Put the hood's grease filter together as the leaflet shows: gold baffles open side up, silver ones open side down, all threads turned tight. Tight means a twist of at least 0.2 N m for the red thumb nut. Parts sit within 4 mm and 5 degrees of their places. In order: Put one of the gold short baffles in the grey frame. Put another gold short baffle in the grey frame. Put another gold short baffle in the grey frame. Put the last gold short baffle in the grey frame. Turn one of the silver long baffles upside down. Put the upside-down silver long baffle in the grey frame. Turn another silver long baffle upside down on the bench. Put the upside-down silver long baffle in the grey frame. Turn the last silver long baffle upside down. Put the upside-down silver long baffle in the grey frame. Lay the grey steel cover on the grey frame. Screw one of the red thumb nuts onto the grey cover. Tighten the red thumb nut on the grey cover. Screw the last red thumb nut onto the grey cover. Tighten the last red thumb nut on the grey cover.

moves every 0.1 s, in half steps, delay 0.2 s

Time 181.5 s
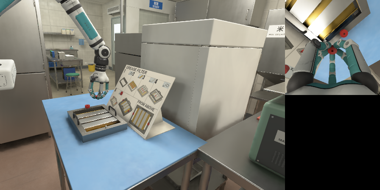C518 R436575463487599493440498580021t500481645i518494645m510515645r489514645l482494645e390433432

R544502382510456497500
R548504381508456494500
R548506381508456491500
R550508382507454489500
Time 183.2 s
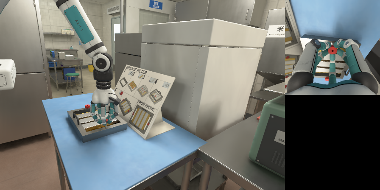C518 R459581408500600500402500520022t500481646i519493645m511515646r489515645l482494645e400435406

hold
R500502500502498499500
R502506499502496499500i492504495m495492495
R503508497
R502508499500498500500
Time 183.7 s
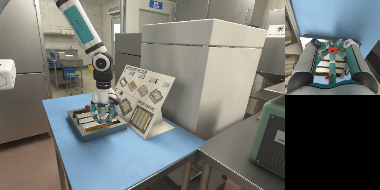C518 R459581409500600500402500519022t500481646i519493645m511515646r489515645l482494645e400435406

R500508500
R500508500
R499510498
R499510498
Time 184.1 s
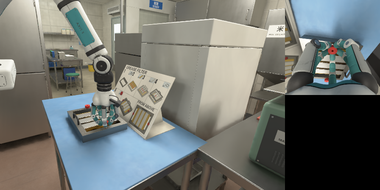C518 R459584409500600501402500518022t500481645i518494645m511515646r489515645l482494645e402437406

R497508500
R497506500
R497504500
R497504500
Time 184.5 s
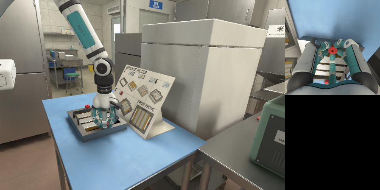C518 R459586409500600501402500518022t500481646i518494645m511515646r489515645l482494645e403438406

Rt500508496i491505495m494490494r505492495l510502495
R497504500t500509495i489505494m493489493l512503494
Rt500510495r506491494
hold
Rr506491495
R497504500500510500500
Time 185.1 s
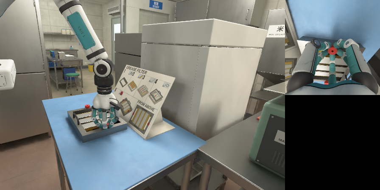C518 R460587409500600500402500518021t500481645i518494645m511515645r489514645l482494645e404439406

R497502500500548500500
R497500500500584500500
R497500500500602500500
R497500500500606500500
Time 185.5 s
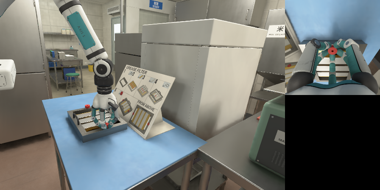C518 R460586409500600500412500548021t500481645i518494645m511515645r489515645l482495645e403439406

R496500498501606502500
R496500498501606502500
R497500500500606500500
R497500500500606500500
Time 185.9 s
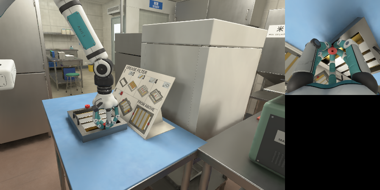C518 R460586409500600500462500592021t500481645i518494645m511515645r489515645l482495645e403439406

R497500500500606500500
R497500500501606502500
R497500500501606502500
R497500500500606500500r507491494l513502493
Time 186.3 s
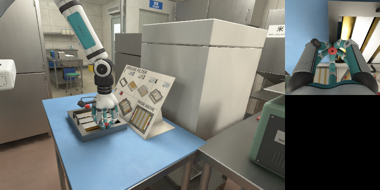C518 R460586409500600500538500592021t500481645i518494645m511515645r489515645l482495645e403439406

R497500500500604500500
R497500500500604500500
R497500500500606500500
R497500500502606499500
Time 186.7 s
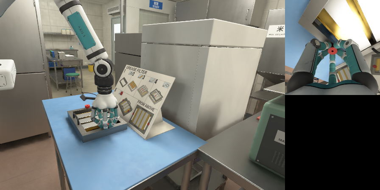C518 R460587409500600500592500539021t500481645i518494645m511515645r489515645l482495645e403439406

R497500500502606499500
R497500500501606502500
R497500500501604502500
R497500500500604500500
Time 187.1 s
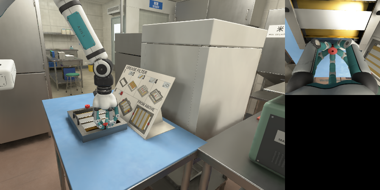C518 R460587409500600500593500462021t500481645i518494645m511515645r489515645l482495645e403439406

R497500500500606500500
R497500500500606500500
R497500500502606499500
R497500500502604499500
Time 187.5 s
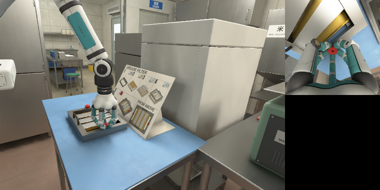C518 R459587409500600500539500408021t500481645i518494645m511515645r490515645l482495645e404439406

R497500500500604500500
R497500500500606500500
R497500500500606500500
R499500498500606500500
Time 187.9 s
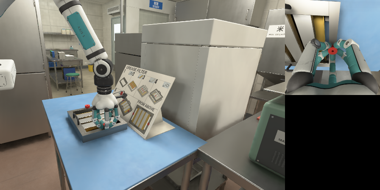C518 R459587409500600500464500407021t500481645i518494645m511515645r490515645l483495645e403439406

R499500498501604502500
R497500500500592500500
R497500500500554500500i489506494r505490494l512501494
hold
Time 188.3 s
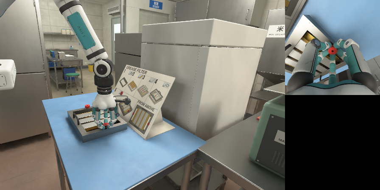C518 R459587409500600501409500458021t500481645i518494645m511515645r490515645l482495645e404439406

hold
Rt500509495i490505495m494490494r505491495l511501495
R499500498500496500500t500504498i495502498m497495498r502496498l505501498
Rt500499500i499500500m501500500r500501500l500501500
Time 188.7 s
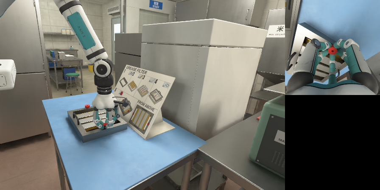C518 R459587409500600500404500473021t500481645i518494645m511515645r489514645l483494645e404439406

R499500498500490500500i501500500l499500500
R497502500500454500500m501501500r500501500
R497502500500416500500t500499500i501500500r500501500
R499500498500398500500t500498500i502499500m501501500r499502500l498499500
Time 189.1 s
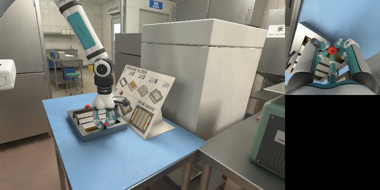C518 R459587409500600500406500466024t500479646i520494645m512516646r488516645l481494646e404439406

R499498498502394499500t500497500i502498500m502502500
R499496498500394497500t500498500m501502500
R499496498499394498500m501502500r499502500l498499500
R500498500500396500500t500499500i501500500m501502500r498502500l497499500
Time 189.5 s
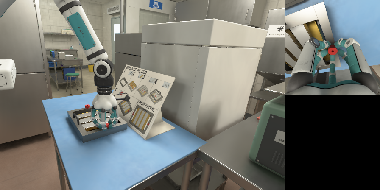C518 R459587409500600501454501411028t500477646i522493645m513518646r488517645l479493646e404439406

R498498501500396500500t500498501i502500501r498503501l497499501
R499498498500394500500m501502501
R499498498500394500500m501501501r499502501
R499498498500396500500l499500500
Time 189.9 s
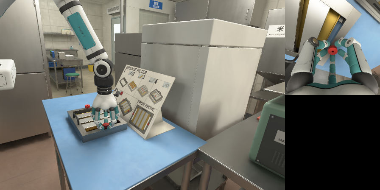C518 R459587409500600500530500405033t500475646i523492646m514520646r486520646l477492646e404439406

R497498500500396500500
R497498500500394500500i501500500
R498498501500394500500
R500498500502396499500
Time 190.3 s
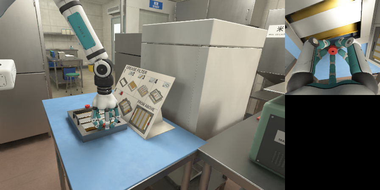C518 R459587409500600500593500462035t500474647i524492646m515521647r485521646l476492646e404439406

R499498498502396499500
R497498497499394498500
R499498498499394498500
R498498501500396500500
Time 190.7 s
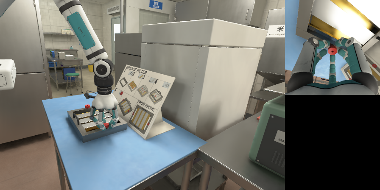C518 R459587409500600501596500529035t500474647i525492646m515521647r485521646l476492646e404439406

R498498501500396500500
R499498498499394498500
R499496498499394498500
R497496500500396500500
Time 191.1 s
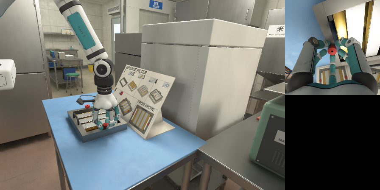C518 R459587409500600501548499588035t500474647i525492646m515521647r485521646l476492646e404439406

R497498500500396500500
R499498498500394500500
R499498498500394500500
R499498498499396498500
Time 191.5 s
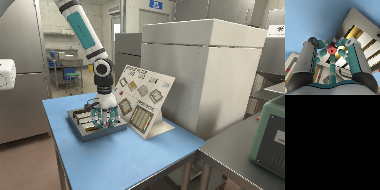C518 R459586409500600500472500596035t500474647i525492646m515521647r485521646l476492646e403438406

R497498500499396498500
R497498500500396500500
R498498501500408500500
R500498500502446499500
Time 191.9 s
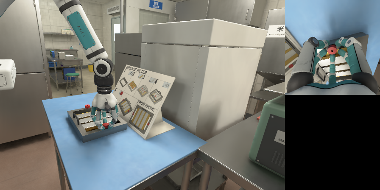C518 R459586409500600500413500549035t500474647i525492646m515521647r485521646l476492646e403438406

R499498498
R497498497500498500500
hold
hold
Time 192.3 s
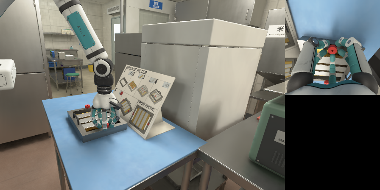C518 R459586409500600501402500517035t500474647i525492646m515521647r485521646l476492646e403438406

R498498501500502500500t500503500i498500500m498498500r501499500l502501500
R498498501500504500500t500505500i495501500m497496500r503496500l505502500
Rt500506500i492502500m497496500r505493500l508503500
R499500498500510500500t500506500i496502500m497495500r502496500l505501500
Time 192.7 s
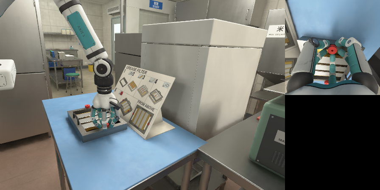C518 R459586409500600500402500518033t500476647i524492646m514520647r485520646l476492646e403438406

R499500498500544500500t500501500i495502500m497495500r503496500l505501500
R497498500500582500500t500502499i498501499m499498499r501499499l502500499
R497498500500602500500t500505497i494502497m496495496r504494497l507502496
R499500498500604500500t500509495i490504494m494492494r506491494l511503494
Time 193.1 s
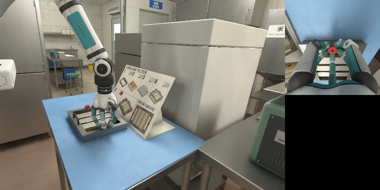C518 R459586409500600500412500548024t500479647i519493647m512516648r489516647l481494647e403438406

R499500498500604500500t500510495i488505493m492491494r507490494l513503493
R497498500500606500500m493491494
R497498500500606500500r506490494
R497498500500606500500
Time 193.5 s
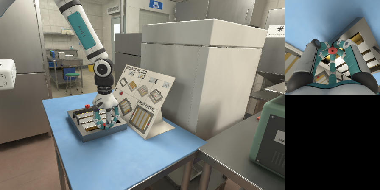C518 R460586409500600500462500593021t500481646i518494646m511515646r490515646l482495646e403439406

R497498500500606500500l513502494
R497498500502604499500
R496498498502604499500
R496498498501606502500
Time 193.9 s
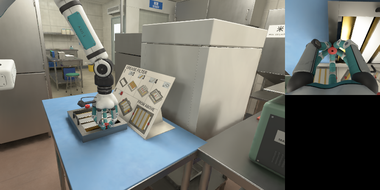C518 R460587409500600500539500592021t500481646i518494646m511515646r489515646l482495646e403439406

R497498500501606502500
R497498500501606502500
R497498500500604500500
R497498500500604500500
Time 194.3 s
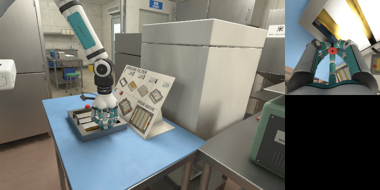C518 R460587409500600500592500539021t500481646i518494646m511516646r489515646l482495646e403439406

R497498500500606500500
R497498500501606502500t500508496l513501493
R497498500502606499500
R497498500502606499500
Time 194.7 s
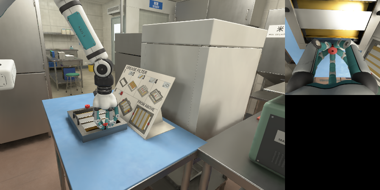C518 R460587409500600500593500463021t500481646i518494646m511516646r489515646l482495646e403439406

R497498500500604500500
R497498500501604502500
R497498500500606500500
R497498500500606500500
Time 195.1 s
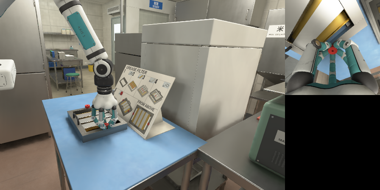C518 R459587409500600500540500408021t500481646i518494646m511516646r490515646l482495646e403439406

R497498500500606500500
R497498500500606500500
R497498500500604500500
R497498500500604500500
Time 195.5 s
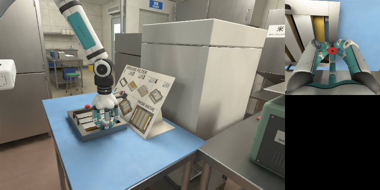C518 R459587409500600500463500407021t500481646i518494646m511515646r490515646l482495646e403439406

R497498500500606500500
R497498500500592500500
R497498500500554500500
hold
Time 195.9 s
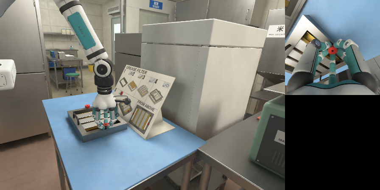C518 R459587409500600500409500459021t500481646i518494646m511515646r490515646l482495646e404439406

hold
Rt500508496i490504495m494492495r505491495l512500494
R499498498500498500500t500503499i496502498m497496498r502496498l505500498
R499498498500496500500t500499500i501500500m500501500r500501500l500501500
R497498500502488499500l499500500
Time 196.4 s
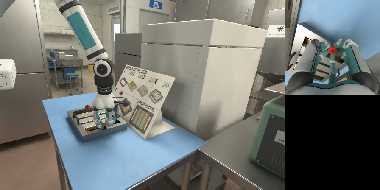C518 R459587409500600500404500473021t500481646i518494646m511515646r490515646l482495646e404439406

R497498500502454499500m501501500r500501500
R499498498500418500500t500499500i500500499l499500500
R499498498499400498500t500499500i501499500m502501500r499502500l498500500
R500498500499396498500t500495500i505498500m503503500r497505500l495498500
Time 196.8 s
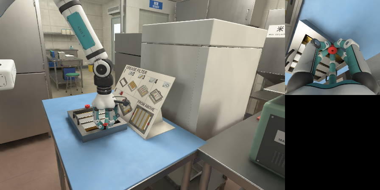C518 R459587409500600501409501458025t500479647i520494646m511517646r489516646l481494646e403439406

R498498501500396500500i505498500m503504500l495498500
R497498500500394500500i503499500r497503500
R499498498500394500500
R499498498500396500500
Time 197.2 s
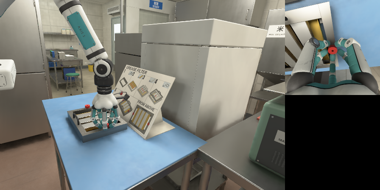C518 R459587409500600500463500407032t500475647i523492646m514519646r487519646l477493646e403439406

R499498498500396500500
R497498500500394500500
R499498498502394499500
R499498498502396499500
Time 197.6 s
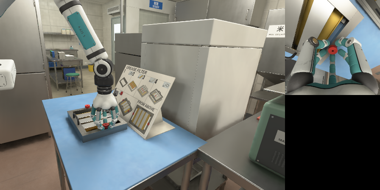C518 R459587409500600500548500412036t500474647i525492646m515521646r485521646l475492647e403439406

R499498498499396498500
R498498501499394498500
R498498501500394500500
R499498498500396500500
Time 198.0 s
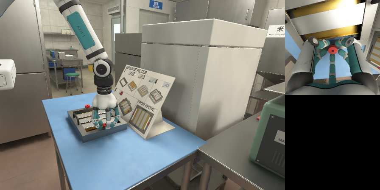C518 R459586409500600500592500462036t500474647i525492646m515521646r485521646l475492647e403438406

R499498498500396500500
R499498498500394500500
R497500500499394498500
R497500500499396498500
